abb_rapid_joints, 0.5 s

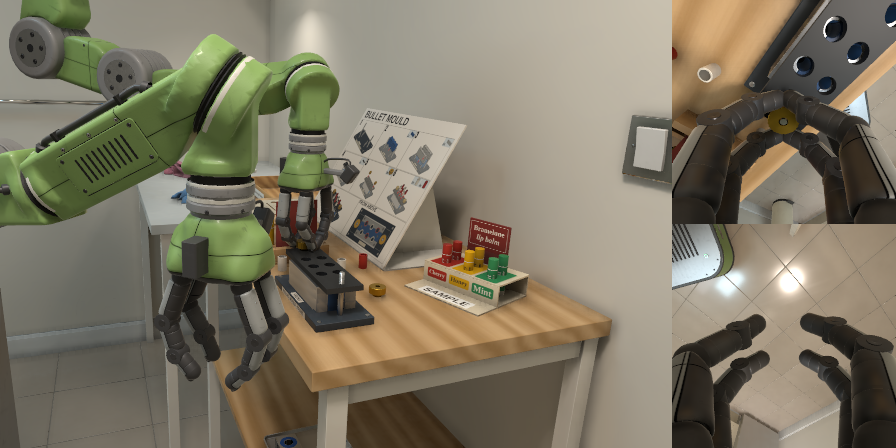R joints 11 15 4 98 108 162 109, 494 -276 74, 0 0 -100, 98 -21 0, 28, tips 18 -22 147, 18 22 147, -18 22 147, -18 -22 147. L joints -10 -16 80 34 139 121 -145, 503 124 76, 0 0 -100, -40 -92 0, 0, tips 19 5 146, 18 -6 146, -18 -6 146, -18 5 146. Torso joints 821. Base. Camera 649 -741 346, -11 96 -26, 99 12 4
T_ROB_R: MoveAbsJ [10.6,14.7,4.4,98.4,107.7,161.7,109.3], vmax, fine, tool0;
T_ROB_R: g_MoveTo 28.0;
T_ROB_R: Set_thumb [18.3,-22.3,146.6];
T_ROB_R: Set_index [18.4,21.7,146.5];
T_ROB_R: Set_middle [-18.4,21.6,146.7];
T_ROB_R: Set_ring [-18.4,-21.8,146.6];
T_ROB_L: MoveAbsJ [-9.9,-16.1,80.0,33.6,138.5,120.7,-144.9], vmax, fine, tool0;
T_ROB_L: g_MoveTo 0.0;
T_ROB_L: Set_thumb [18.9,4.6,145.6];
T_ROB_L: Set_index [18.4,-6.3,145.5];
T_ROB_L: Set_middle [-18.4,-5.9,145.6];
T_ROB_L: Set_ring [-18.4,4.8,145.8];
Set_torso [821.1];
Set_base [0.0,0.0,0.0];

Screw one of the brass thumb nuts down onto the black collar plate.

T_ROB_R: MoveAbsJ [10.6,14.8,4.3,98.4,107.8,161.6,109.5], vmax, fine, tool0;
T_ROB_R: g_MoveTo 28.4;
T_ROB_R: Set_thumb [18.3,-22.4,146.7];
T_ROB_R: Set_index [18.4,22.5,146.4];
T_ROB_R: Set_middle [-18.4,22.0,146.8];
T_ROB_R: Set_ring [-18.4,-21.7,146.8];
T_ROB_L: MoveAbsJ [-9.7,-16.7,81.8,31.9,139.4,119.6,-159.5], vmax, fine, tool0;
T_ROB_L: g_MoveTo 17.5;
T_ROB_L: Set_thumb [18.0,16.3,146.5];
T_ROB_L: Set_index [18.4,-17.9,146.4];
T_ROB_L: Set_middle [-18.4,-17.7,146.4];
T_ROB_L: Set_ring [-18.4,16.3,146.8];
Set_base [0.1,0.0,0.0];
